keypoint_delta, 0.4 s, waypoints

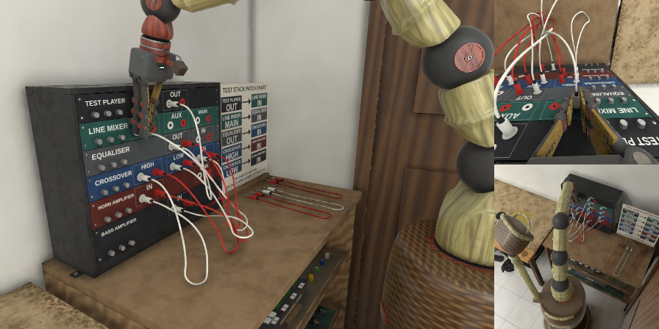R -244 128 793, -24 96 15, -52 1 -86, 12. Base. Camera 461, 0 27 96, 100 0 0

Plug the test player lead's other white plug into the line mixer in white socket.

R502501499502499513489499493 B500500500
